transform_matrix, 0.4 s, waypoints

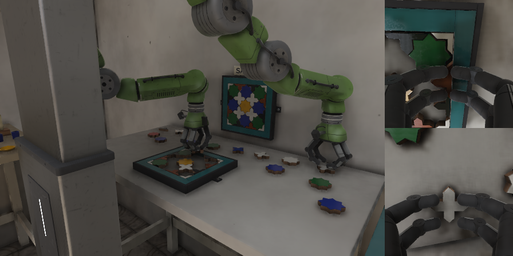R 573 -372 20, 0 -1 -100, 24 97 -1, 22, tips 18 -19 130, 18 19 131, -18 19 131, -18 -19 131. L 368 27 38, 0 0 -100, 100 0 0, 3, tips 18 10 130, 18 -9 130, -18 -9 131, -18 10 131. Base. Camera -310 -590 362, 70 66 -25, 68 -73 -1
right matrix: -0.972 0.236 0.003 0.573 0.236 0.972 -0.007 -0.372 -0.004 -0.006 -1.000 0.020; gripper: 0.022; thumb: 0.018 -0.019 0.130; index: 0.018 0.019 0.131; middle: -0.018 0.019 0.131; ring: -0.018 -0.019 0.131
left matrix: 0.004 1.000 0.004 0.368 1.000 -0.004 0.001 0.027 0.001 0.004 -1.000 0.038; gripper: 0.003; thumb: 0.018 0.010 0.130; index: 0.018 -0.009 0.130; middle: -0.018 -0.009 0.131; ring: -0.018 0.010 0.131
base: 0.000 0.000 0.000

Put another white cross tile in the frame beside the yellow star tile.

right matrix: -0.973 0.231 0.000 0.575 0.231 0.973 -0.001 -0.372 0.000 -0.001 -1.000 0.011; gripper: 0.021
left matrix: 0.000 1.000 0.004 0.367 1.000 0.000 0.001 0.028 0.001 0.004 -1.000 0.028; gripper: 0.000; thumb: 0.018 0.004 0.127; index: 0.018 0.000 0.125; middle: -0.018 0.002 0.124; ring: -0.018 -0.001 0.124
